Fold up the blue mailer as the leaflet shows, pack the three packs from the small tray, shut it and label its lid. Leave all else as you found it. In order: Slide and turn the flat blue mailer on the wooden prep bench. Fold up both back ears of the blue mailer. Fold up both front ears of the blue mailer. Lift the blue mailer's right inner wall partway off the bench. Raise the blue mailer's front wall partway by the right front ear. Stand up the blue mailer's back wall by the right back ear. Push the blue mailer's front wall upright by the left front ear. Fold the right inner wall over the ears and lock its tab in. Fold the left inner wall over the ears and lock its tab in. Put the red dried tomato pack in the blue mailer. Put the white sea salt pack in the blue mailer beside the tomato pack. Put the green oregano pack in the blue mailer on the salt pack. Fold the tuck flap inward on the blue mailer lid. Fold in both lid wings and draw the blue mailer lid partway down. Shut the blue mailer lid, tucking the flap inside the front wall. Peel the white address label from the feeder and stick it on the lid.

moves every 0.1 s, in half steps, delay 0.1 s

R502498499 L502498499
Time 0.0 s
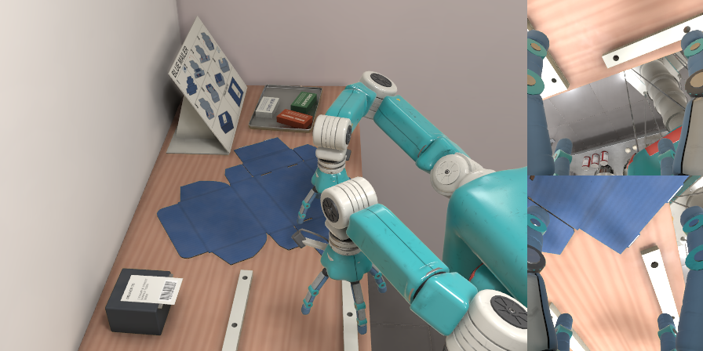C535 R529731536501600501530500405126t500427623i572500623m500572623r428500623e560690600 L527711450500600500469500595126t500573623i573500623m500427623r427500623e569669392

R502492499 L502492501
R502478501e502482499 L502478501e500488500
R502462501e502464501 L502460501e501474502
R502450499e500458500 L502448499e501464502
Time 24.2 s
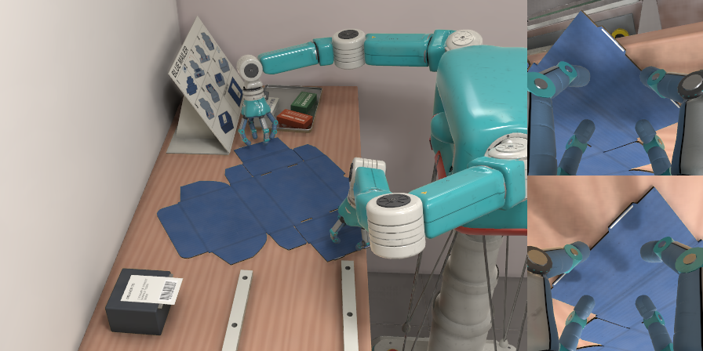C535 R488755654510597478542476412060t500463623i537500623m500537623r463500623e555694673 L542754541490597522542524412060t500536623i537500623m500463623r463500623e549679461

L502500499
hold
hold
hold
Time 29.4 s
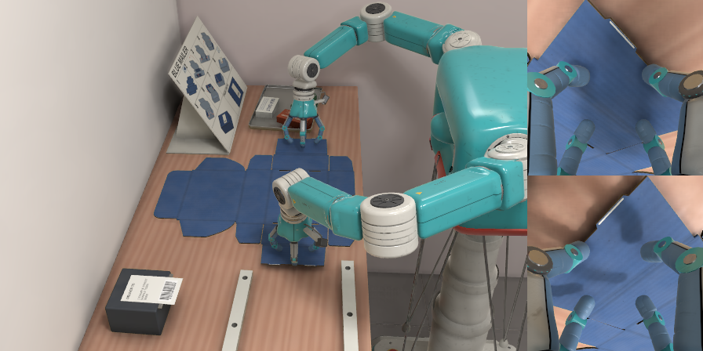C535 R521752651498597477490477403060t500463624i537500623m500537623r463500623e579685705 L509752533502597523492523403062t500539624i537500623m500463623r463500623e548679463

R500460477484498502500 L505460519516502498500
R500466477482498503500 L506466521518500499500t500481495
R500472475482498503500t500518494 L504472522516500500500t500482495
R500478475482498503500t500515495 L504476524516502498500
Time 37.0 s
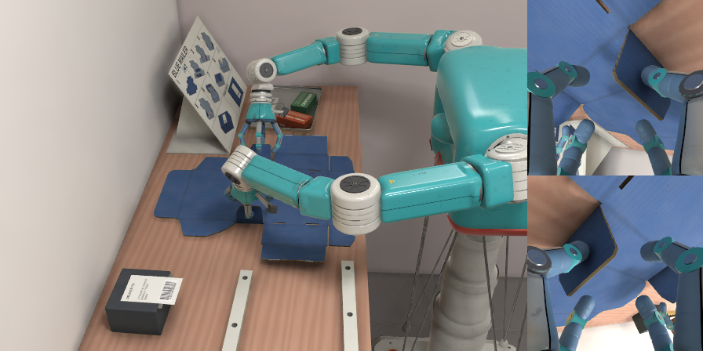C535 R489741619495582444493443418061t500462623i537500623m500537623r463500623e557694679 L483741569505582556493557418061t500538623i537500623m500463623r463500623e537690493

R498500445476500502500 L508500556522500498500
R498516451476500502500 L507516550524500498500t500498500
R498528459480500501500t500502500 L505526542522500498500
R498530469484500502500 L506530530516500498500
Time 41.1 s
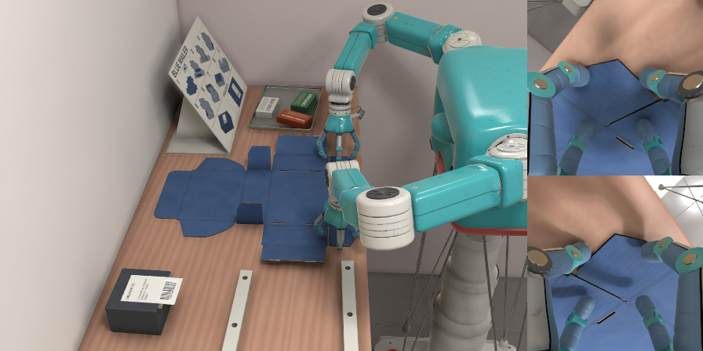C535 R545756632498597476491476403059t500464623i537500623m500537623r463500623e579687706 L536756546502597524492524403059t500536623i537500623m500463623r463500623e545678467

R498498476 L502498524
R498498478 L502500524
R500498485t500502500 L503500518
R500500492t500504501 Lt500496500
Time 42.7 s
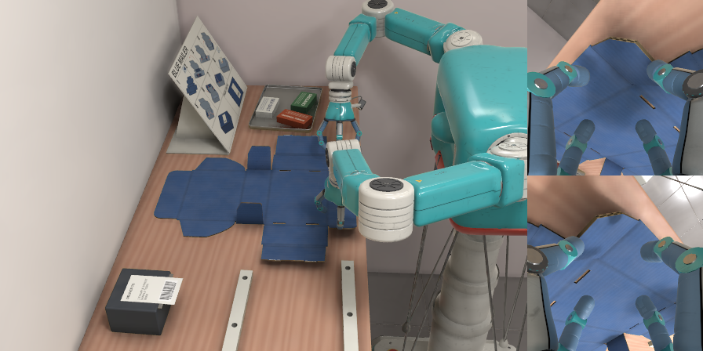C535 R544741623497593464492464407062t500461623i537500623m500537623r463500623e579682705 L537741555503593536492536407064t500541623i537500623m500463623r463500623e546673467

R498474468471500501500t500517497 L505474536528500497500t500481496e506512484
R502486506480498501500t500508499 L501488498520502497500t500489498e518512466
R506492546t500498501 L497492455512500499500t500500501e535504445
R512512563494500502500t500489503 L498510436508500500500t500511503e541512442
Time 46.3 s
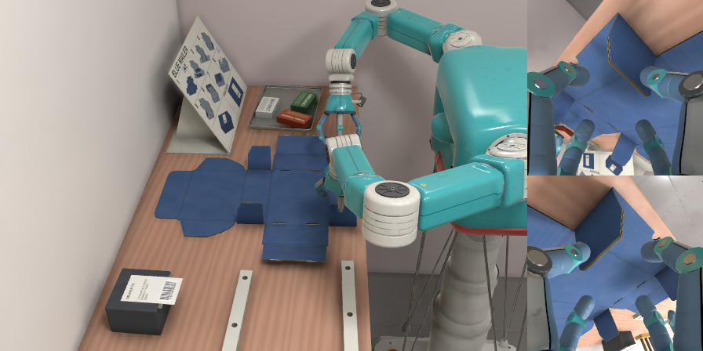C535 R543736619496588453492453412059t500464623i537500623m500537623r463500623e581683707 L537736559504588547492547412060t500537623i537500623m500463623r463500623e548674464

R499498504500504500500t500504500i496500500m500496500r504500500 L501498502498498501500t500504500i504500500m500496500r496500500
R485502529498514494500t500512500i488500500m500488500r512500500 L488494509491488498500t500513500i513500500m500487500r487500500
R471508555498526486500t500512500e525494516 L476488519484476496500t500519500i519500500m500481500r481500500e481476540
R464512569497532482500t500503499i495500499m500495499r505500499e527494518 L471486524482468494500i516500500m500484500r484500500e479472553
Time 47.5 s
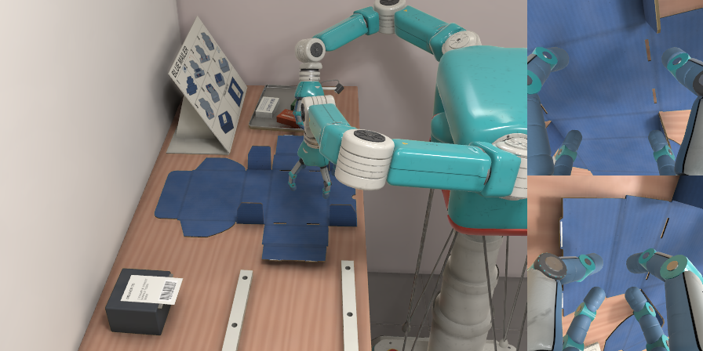C535 R523743655496588453431464438033t500477623i523500623m500523623r477500623e589684712 L520731570497599512548512413100t500557623i557500623m500444623r443500623e539663495

R482540536496518491500 L470492526482470494500
R490554519493510496500e495524497 L476506535486476495500
R497558505492502500500 L481526546489484499500
R502538499 L486548559494490500500
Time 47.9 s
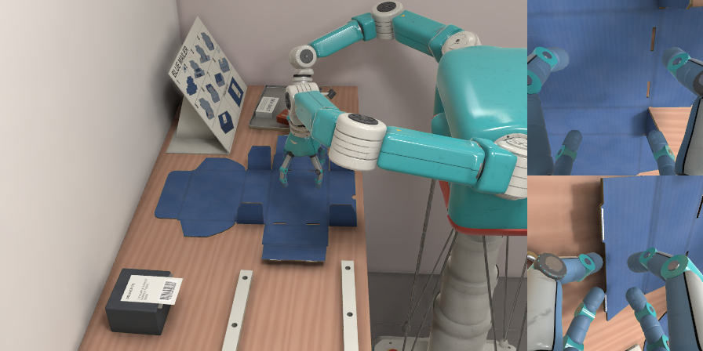C535 R520754660496586449424464446033t500476623i523500623m500523623r477500623e588689711 L514733577500600501563501423100t500557623i557500623m500444623r443500623e538665510

R502512499 L491566570e501548584
R502498499 L494574572e507552585
L496574565
L498568540
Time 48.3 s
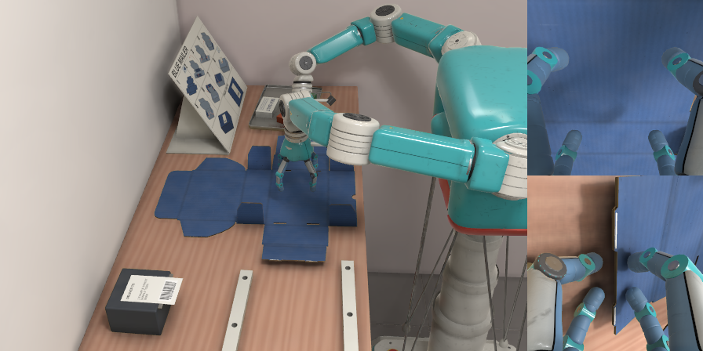C535 R520756660496586449424464445033t500476623i523500623m500523623r477500623e588690711 L512749592500600499565499424100t500557623i557500623m500444623r443500623e539677528

L499558513
L500544500
L501532498
L502520499
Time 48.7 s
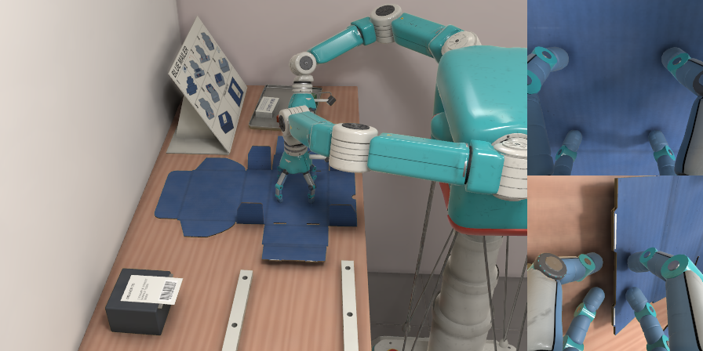C535 R520756660496586449424464445033t500476623i523500623m500523623r477500623e588690711 L512758594500600500565500424100t500557623i557500623m500444623r443500623e540683531

hold
hold
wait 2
R496500501
R494500502 Lr501500501
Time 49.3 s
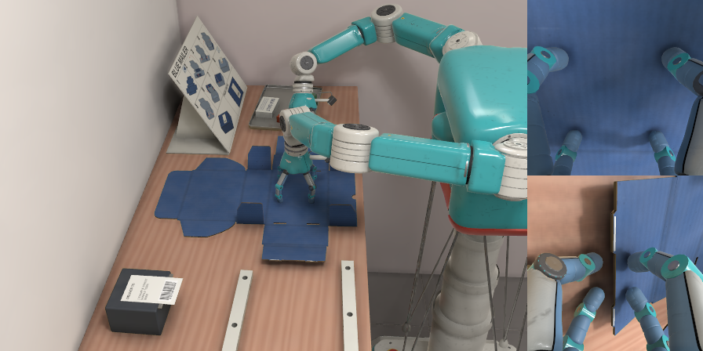C535 R520756660496586449424464445033t500476623i523500623m500523623r477500623e587690711 L512758594499600500565501424100t500557623i557500623m500444623r443500623e540683530

Lm500499500
hold
hold
R497498480494500500500
R496494460490500501500
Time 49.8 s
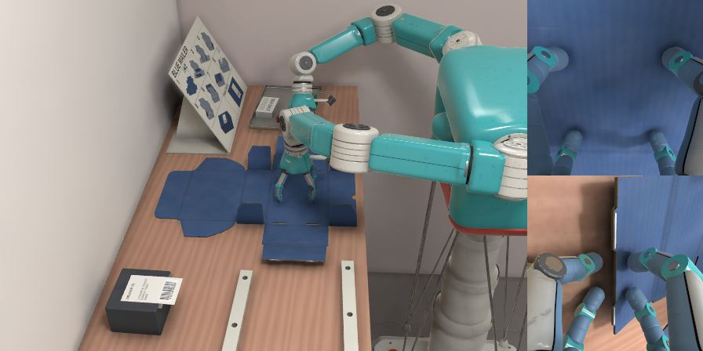C535 R520756660496586449424464445033t500476623i523500623m500523623r477500623e587690711 L512758594499600500565501424100t500557623i557500623m500444623r443500623e540683531

R494482452490500501500
R494466454 Li501500501
R495448458496500501500
R495434458496500501500
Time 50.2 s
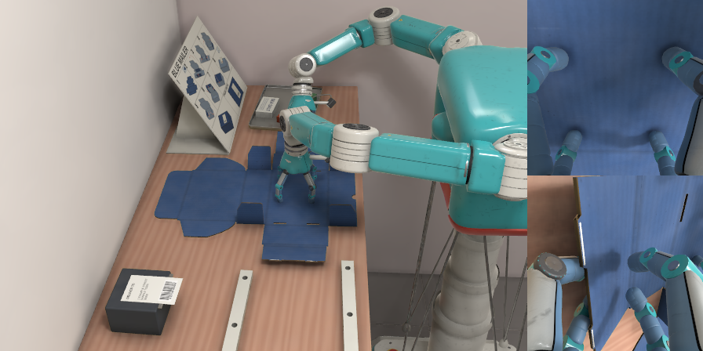C535 R519751649496582443425460448033t500476623i523500623m500523623r477500623e585690709 L512758594499600500565501424100t500557623i557500623m500444623r443500623e540683530

R494430454 Lm500498499
R494434444498500499500
R492446436e472476480 Lr502500501
R492458438498500501500e475480482 Lt500499500i501500501m500501500
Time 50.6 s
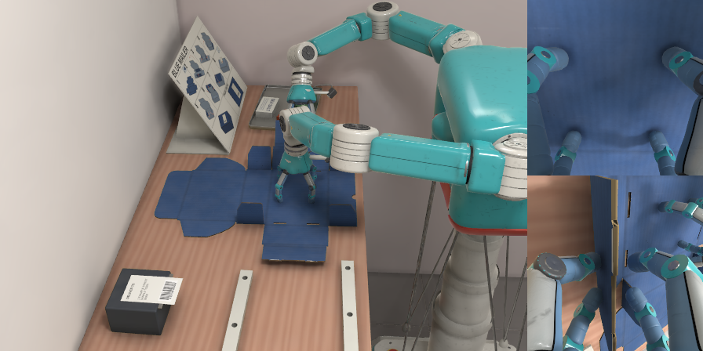C535 R518737638495581442424459449033t500476623i523500623m500523623r476500623e580685706 L512758594500600500565500424102t500557623i557500623m500442623r443500623e540683531

R496476460
Li501500502m500501501
hold
hold
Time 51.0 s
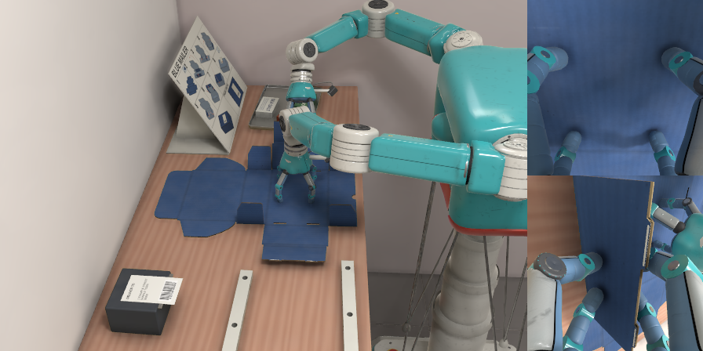C535 R517732631495581442425459449033t500476623i523500623m500523623r475500623e578683705 L512758594500600500565500424100t500557623i557500623m500443623r443500623e540683531

R502520539t500501500i499500500m500499500r502500500 Li500500501
R504534578502500499500t500505498i494500498m500494498r507500498
R507514591510500497500t500506498i491500497m500491497r509500497
R509480576520500499500t500500501i501500500m500501500r500500501
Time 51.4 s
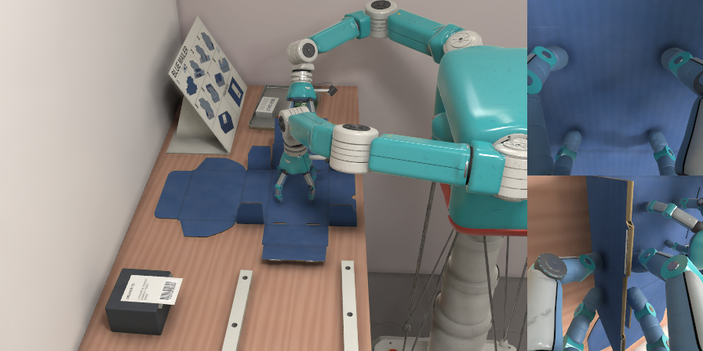C535 R518737642495582443424460448028t500479622i520500622m500520622r479500622e584684709 L512758594500600500565500424100t500556623i557500623m500443623r443500623e540683530

R520462538527500501500t500497501r497500501
R535462499532502504500t500497501i505500502m500505502
R547468467533504508500e505450497
R556476446534504510500
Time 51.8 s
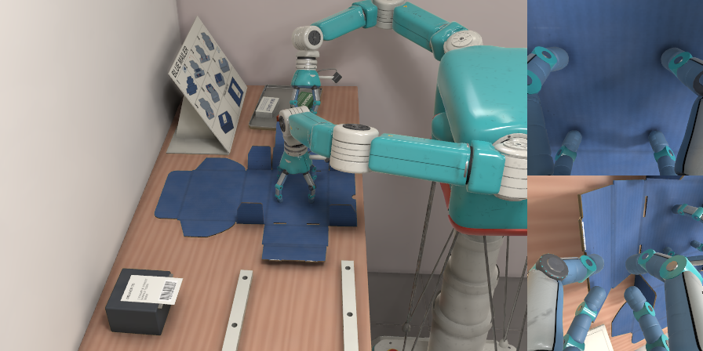C535 R524730648493592461425470442031t500477623i522500623m500522623r478500623e587674710 L512758594500600500565500424100t500556623i557500623m500443623r443500623e540684530

R560488435533502506500 Lr502500502
R558502429532502504500
R555516424531502500500
R553528424528502497500
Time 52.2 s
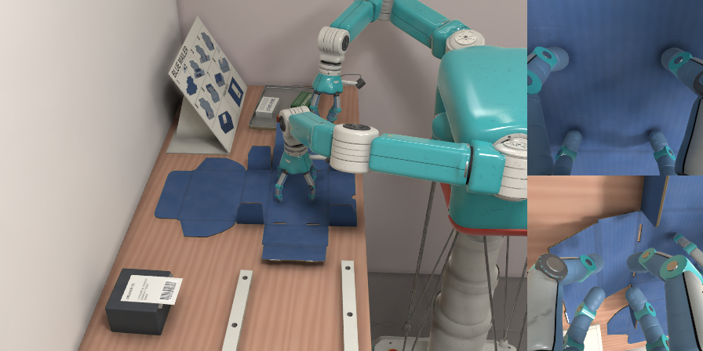C535 R537729634487598485425480437031t500477623i523500623m500522623r478500623e578670703 L512757594499600500565500424100t500556623i557500623m500443623r443500624e540683531

R543538435523502494500
R529544453515502496500 Li501500500
R514548474508502498500 Lr501500500
R503548489
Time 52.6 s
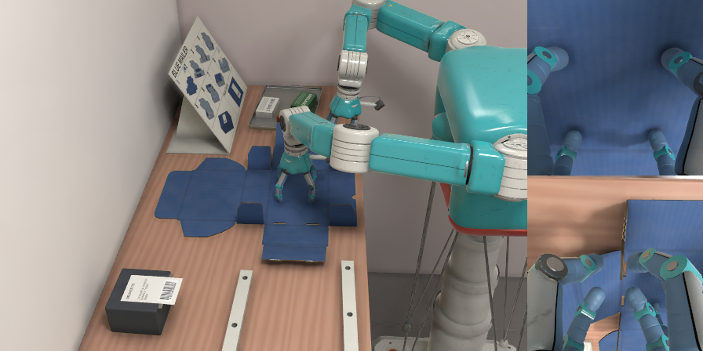C535 R546737622489599501424492435031t500477623i523500623m500522623r478500623e566673691 L512757594499600500565500424100t500556623i557500623m500443623r443500624e540683531

R499532498
hold
hold
R498498501 Lt500501500
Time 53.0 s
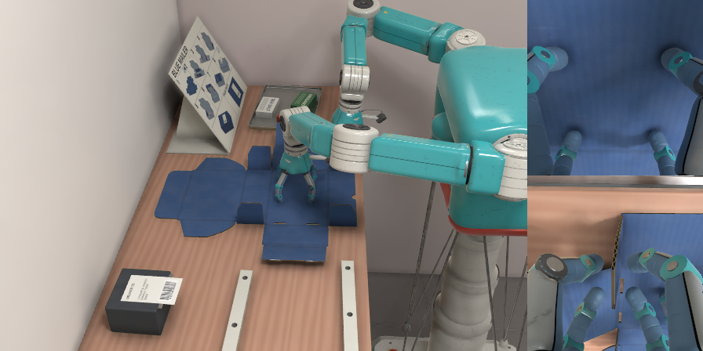C535 R546743621490599501424493436031t500477623i523500623m500522623r478500623e565676690 L512758594499600500565501424100t500556623i557500623m500443623r443500623e540683530

Rt500504500i496500500m500496500r504500500
R498506499t500505500i495500500m500495500 Li500500501
R499514496t500505500i495500500m500495500r505500500
R498518494t500505500i495500500m500495500r505500500e494504491
R497516495t500505500i495500500m500495500r505500500e494504491 Le502508506
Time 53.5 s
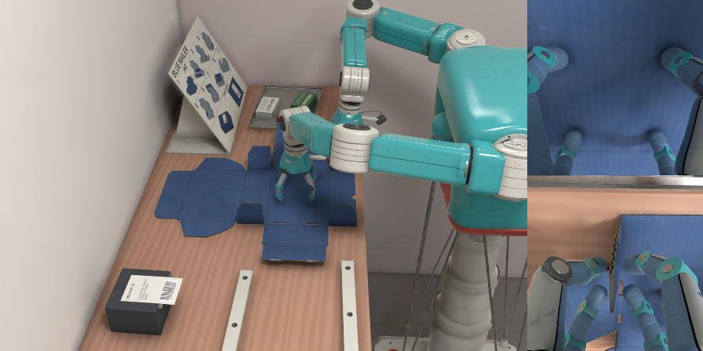C535 R546744621490599501424493436023t500482623i519500623m500519623r481500623e564677690 L512758594499600500565501424100t500556623i557500623m500443623r443500623e540683531

Rt500505500i495500500m500495500r505500500 Lm500501499
Rt500505500i494500500m500495500r505500500
Rt500505500i494500500m500494500r505500500
R498500501t500505500i494500500m500494500r505500500
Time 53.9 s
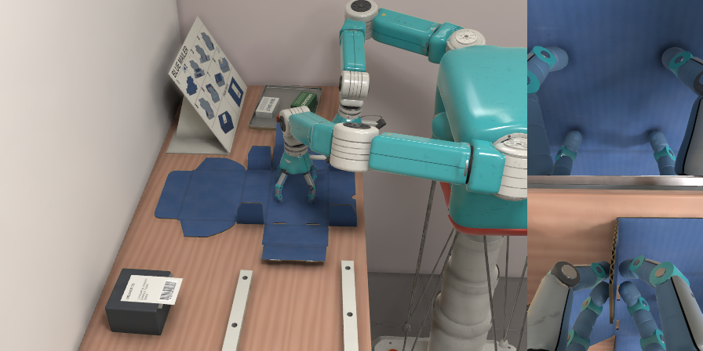C535 R546747620490599501424493436012t500488623i513500624m500513623r486500623e563677689 L512758594499600500565501424100t500557623i557500623m500444623r443500623e540683531

Rt500505500i494500500m500494500r505500500 Lm500499500
R496498501t500500499i499500499m500499499r506500499
R488492501499500498500t500505497i492500496m500493496r506500497 Li500500502m500499501
R476488504500500494500t500509494i486500491m500487491r512500492
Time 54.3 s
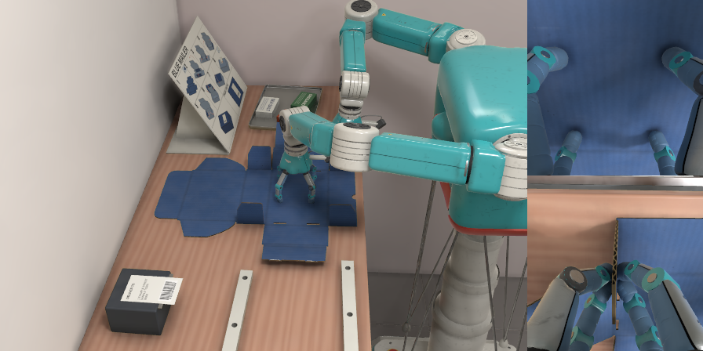C535 R546746620490599501424493436005t500491624i510500625m500510624r490500624e563677689 L512758594499600500565500424100t500557623i557500623m500444623r443500623e540683531

R470486504500500494500t500513493i481500488m500482489r516500489 Lr502500501
R468488502498500494500i483500489
R461488502498500494500t500511494
R453492504498500494500
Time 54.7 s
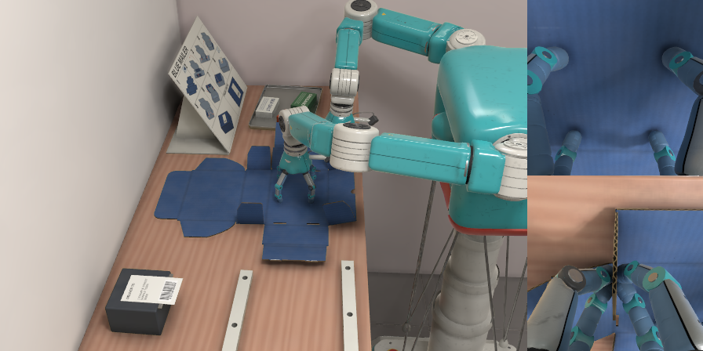C535 R540745620496600500424497435002t500492623i508500623m500508623r492500623e562677687 L512758594500600501565501424101t500557623i557500624m500443623r443500623e540683531

R449498503498500494500i484500491
R447504501500500494500
R449514501500502494500 Li501500500
R451520502498502492500 Lr503500502
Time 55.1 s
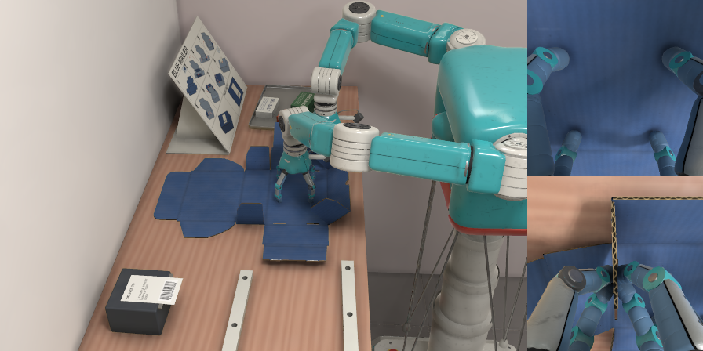C535 R531745620502600500424501435002t500492623i507500622m500508623r492500622e560679684 L512757594500600501565501424101t500557623i556500624m500443623r442500623e540683531

R457526503498500492500
R465528501500500494500
R479520499
Ri486500492r514500491 L505520497
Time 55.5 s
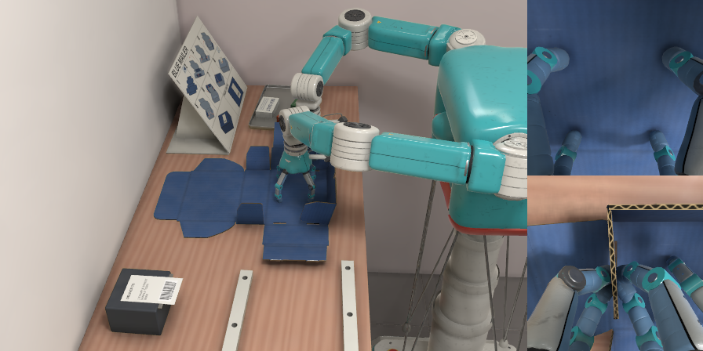C535 R524749621508600500424505435002t500492623i507500622m500508623r492500622e558682681 L512757594499600500565501424101t500557623i556500623m500443623r442500624e540683531

Lr503500501
R496504499 Lr504500500
R498502499t500508496i489500495m500488493r511500494
R508494500499500504500t500503499i496500498m500496498r504500498
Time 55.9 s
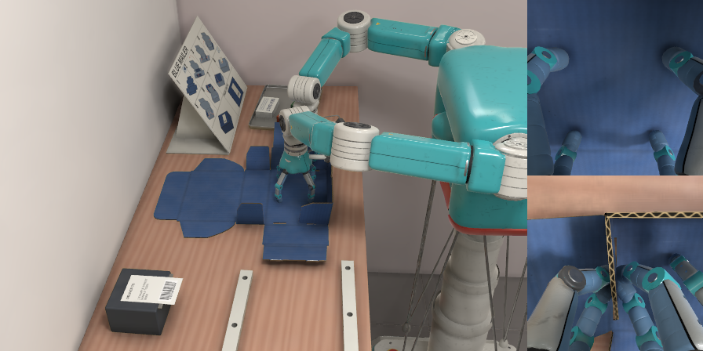C535 R524750621508600500424506435002t500492623i507500623m500508623r492500622e558682680 L512758594499600501565501424101t500557623i557500623m500443623r443500623e540683531

R519484503500500508500t500499500i501500500m500501500r499500500
R528480503500502508500t500498500i502500500m500502500r498500500 Li501500501
R528482503500502508500t500497500i503500500m500503500r497500500 Lt500499501
R517488504t500496500i504500500m500504500r496500500 Lr504500501
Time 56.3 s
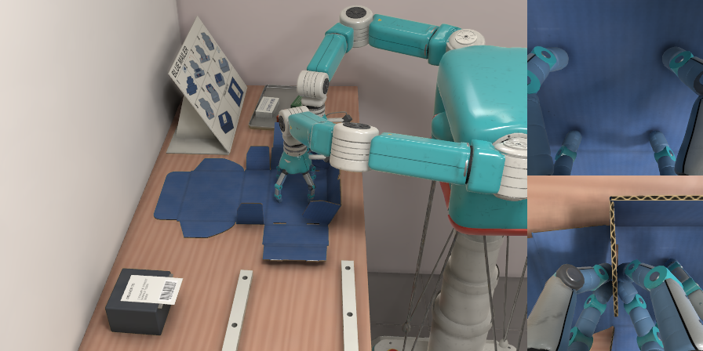C535 R528746621503600500424502435007t500490623i510500623m500510623r490500623e559680683 L511758594499600501565501424101t500557623i557500623m500443623r443500623e540683531

Rt500497499i503500499 Lt500499500
R500498500 Lt500499500
Rt500499500i502500500m500502500
Rr499500500
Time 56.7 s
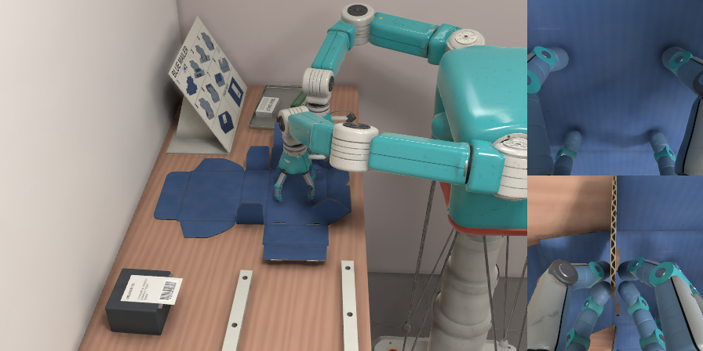C535 R529745621502600500423501436014t500486623i513500623m500514623r487500623e560679685 L511758594500600500565501424101t500557623i557500623m500443623r443500623e540683531

Lr505500501
R500478500t500492500i509500500m500509499r491500500e502482501
R502440501m500508500
R487428505501500504500t500493500m500507500
R455452510502500508500
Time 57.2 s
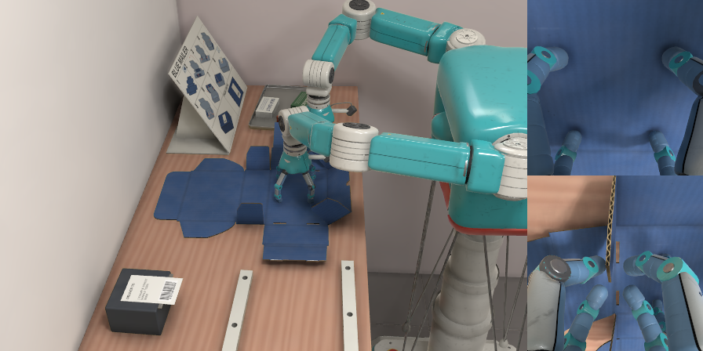C535 R528736622500600500424500436029t500478623i521500622m500521623r479500623e561673685 L511758594500600501565501424101t500557623i557500623m500443623r443500623e540683531

R426478511501500510500
R412494510501500512500 Lt500498500
R406500512502500514500
R404502512502500514500e481506468
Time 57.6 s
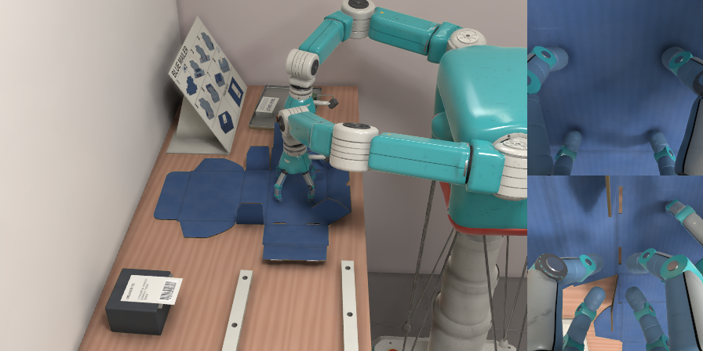C535 R513733624493600501424495436032t500477623i522500623m500523623r478500623e559673682 L511758594500600500565501424101t500557623i557500623m500443623r443500623e540683531

R404502512502500514500e483506467 Lr505500502
R402500513502500516500e479508460
R418508511502500514500
R446522506501500510500
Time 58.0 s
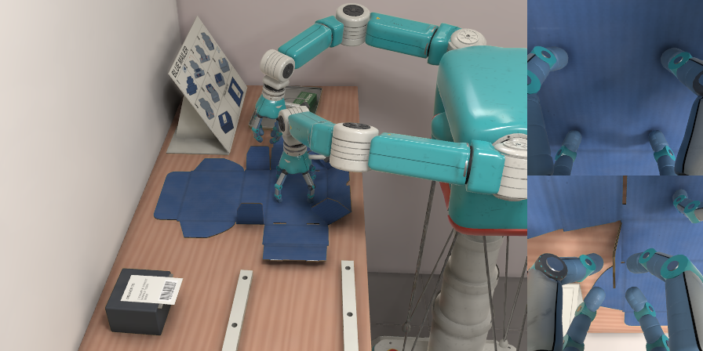C535 R492734626483598502425488436032t500477623i522500623m500523623r478500623e555675674 L511758594499600500565501424100t500556623i557500623m500443623r443500623e540683531

R471536501
R487544497
R497538497 Lt500500501
R499516498
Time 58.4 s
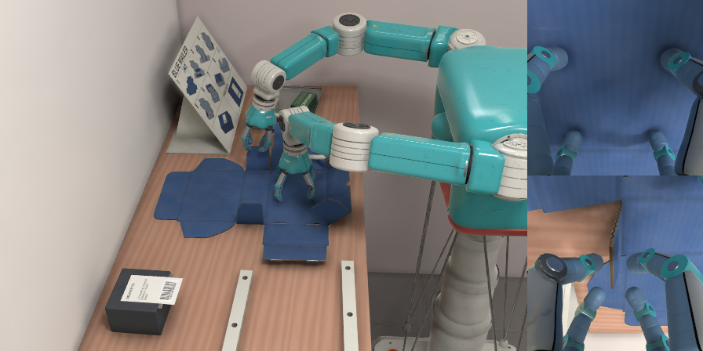C535 R486743626480598502425486435032t500477623i522500623m500523623r478500623e553681670 L511757594499600500565501424100t500556623i557500623m500443623r443500623e540683531

Lt500501500
Lr505500501
Li500500501
Li499500500
Lt500501500r504500500
hold
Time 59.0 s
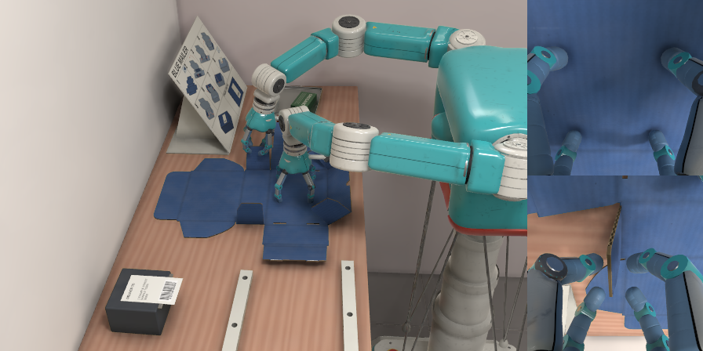C535 R486743626480598502425486435032t500477623i522500623m500523623r478500623e553681670 L511758594499600500565501424100t500556623i557500623m500443623r443500623e540683531

R502498499
hold
Li499500501
Lm500501500
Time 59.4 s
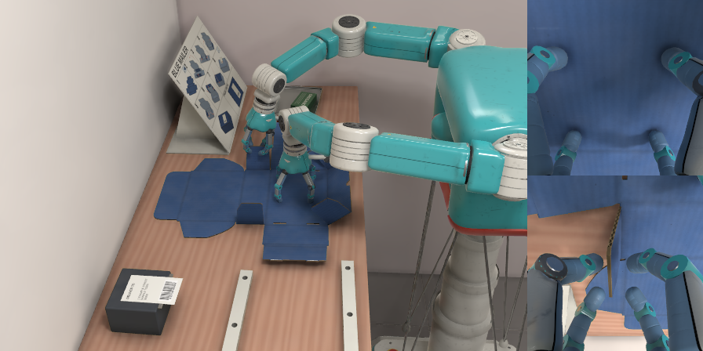C535 R486743626480598502425486435032t500477623i522500623m500523623r478500623e553681670 L511758594499600500565500424100t500556623i557500623m500443623r443500623e540683531

R500500500t500504500i497500500m500496500r503500500
R499506498t500505500m500495500r504500500
R499514496t500505500i496500500m500495500r504500500
R498518494t500505500i496500500m500495500r504500500
R500516494t500505500i496500500m500495500r504500500 Li498500501
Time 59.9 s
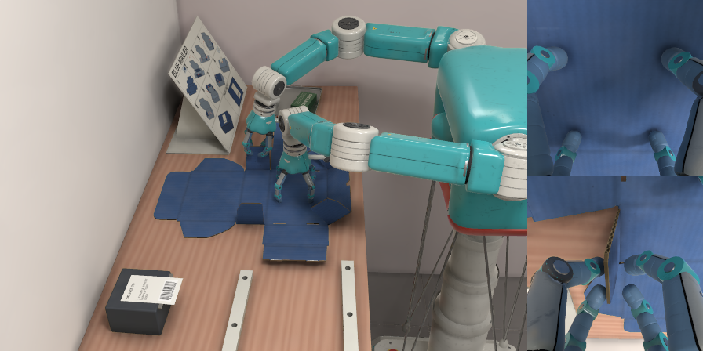C535 R486745625480598502425486435022t500482623i519500623m500518623r481500623e553682669 L511758594500600500565500424100t500556623i557500623m500443623r443500623e540683531

Rt500505500i496500500m500495500r504500500
Rt500505500i496500500m500495500r505500500
Rt500505500i496500500m500495500r505500500 Lt500502500i498500502r505500502
Rt500505500i496500500m500494500r505500500
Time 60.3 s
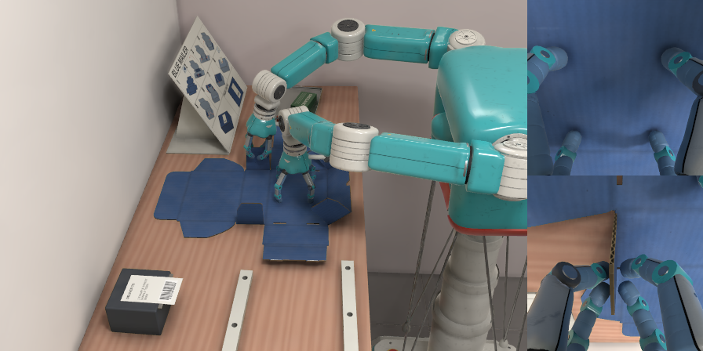C535 R486747625480598502425486435009t500489623i514500623m500512623r487500623e552683669 L511758594500600500565500424100t500556623i557500623m500443623r443500623e540683531

Rt500505500i496500500m500494500r505500500
R500498500t500500499i496500500m500499499r505500500 Lt500499500r505500501
R510492499501500504500i496500500r505500500 Lt500499500
R522486498500500506500i495500500r501500500
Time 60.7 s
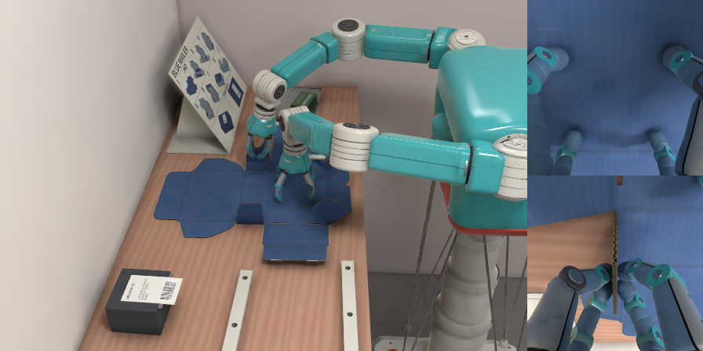C535 R486747625479598502425485435007t500490624i511500623m500511624r490500624e552683669 L511758594499600501565501424101t500558623i557500623m500443623r443500623e540683531

R529482499500500506500t500505499i496500498m500492497r506500497 Li498500501
R532484496500500508500t500509496i491500494m500486494r512500492
R536488495500500508500t500513493i486500490m500482490r518500488
R542490493500500508500i486500491e512482524
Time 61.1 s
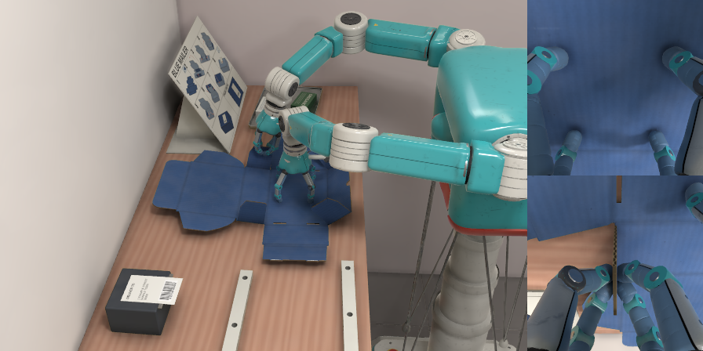C535 R492744624473596502426481435003t500492623i509500623m500509623r492500623e555681674 L511758594500600501565501424101t500557623i557500623m500443623r443500623e540683531

R547494492500500508500 Lt500499500
R551498491503500510500 Li497500501
R549506491501500510500t500511494
R547514490500498508500 Li495500501r501500502
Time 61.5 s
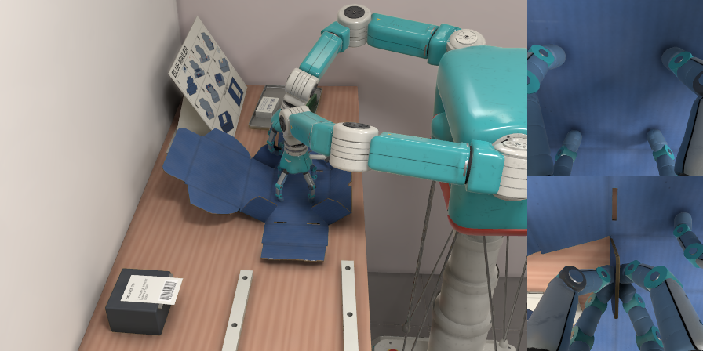C535 R502744623464593503428475436002t500493623i509500622m500508623r492500623e558678681 L512758594499600500564500423100t500557623i560500623m500443623r446500623e540683531

R543520489500498506500 Li494500501
R537526490501498504500 Li493500501r500500501
R525528492500498500500i485500490 Lr499500501
R515530494499498498500 Li493500501r499500501
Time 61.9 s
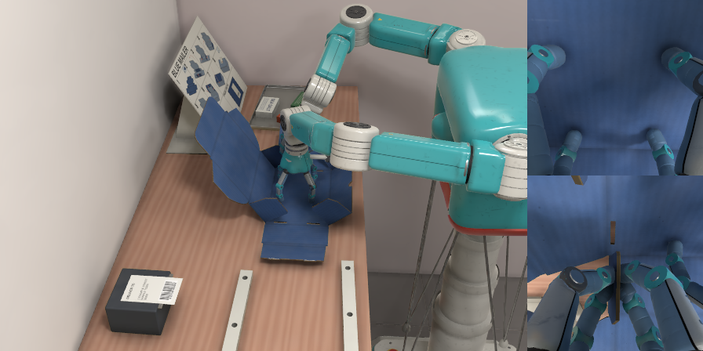C535 R509747622459591504430471435001t500493623i509500623m500508623r491500623e559680683 L512758595499600500564501423100t500557623i559500623m500443623r446500623e540683531

R509532496 Li492500501r498500501
R503532497m499485492 Lr498500501
R499528498 Lr498500501
Ri485500491m500484490 Li492500501
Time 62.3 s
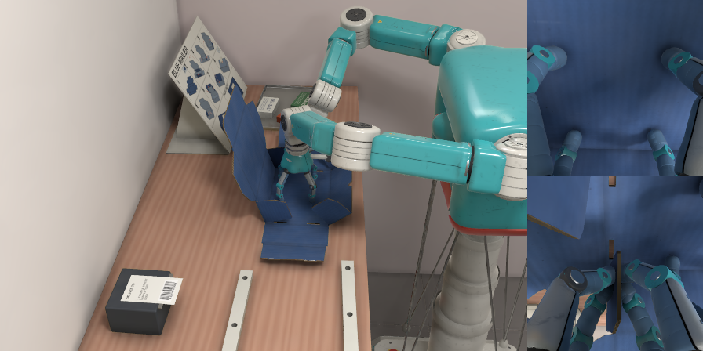C535 R511750622459591504430471435000t500494622i509500622m500507622r491500623e559681683 L512758595499600500564501424100t500557623i558500623m500443623r445500624e540683531

Lr498500500
R492516500 Li492500502
L500512492t500496500i492500501m500504500r502500500
R492516500499500498500 L504474483t500489500i482500500m500516500r514500500
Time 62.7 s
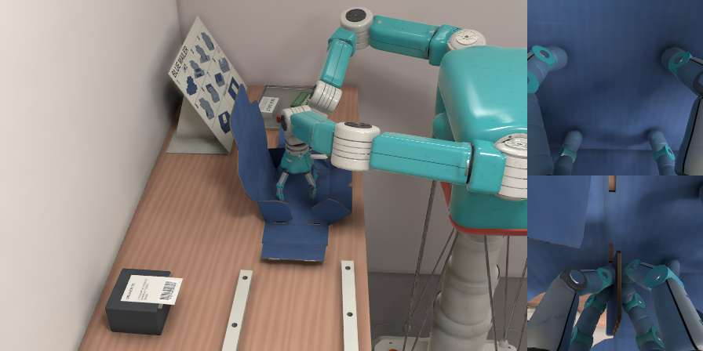C535 R511750622459591504430471435000t500494622i509500622m500507622r491500623e559682683 L513758595499600500565501424100t500556623i557500623m500444623r444500623e540683531

L509430473501500498500t500478499i467500497m500531497r531500497
L515410471510504499500t500473495i462500491m500538491r539500491
L525420471517508502500t500508500i512500500m500489500r490500500e489442426
L520446474519508501500
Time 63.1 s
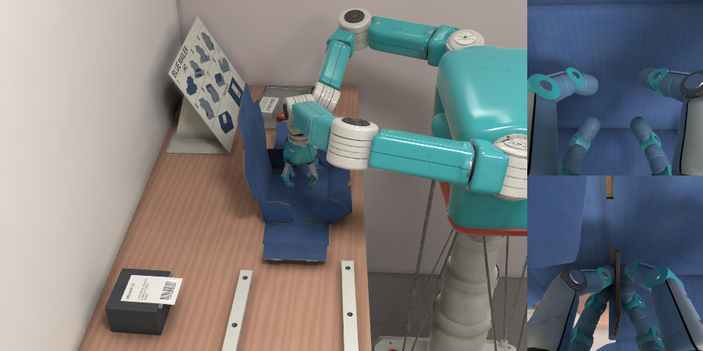C535 R510751621459591504430471435000t500493622i509500622m500507622r491500623e559682683 L515744590500600505563504422044t500532621i524500619m500475619r475500619e538675522

R500508500 L509476487512504499500
Li512500500
L501498502
hold
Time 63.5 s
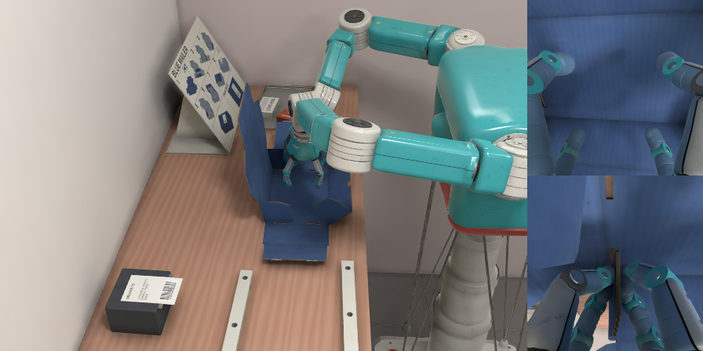C535 R510751621459591504430471435000t500493622i509500622m500507622r491500623e559682683 L517740587500599512561510421091t500553623i552500623m500448623r448500623e537670513

R500498500500500500500
hold
hold
hold
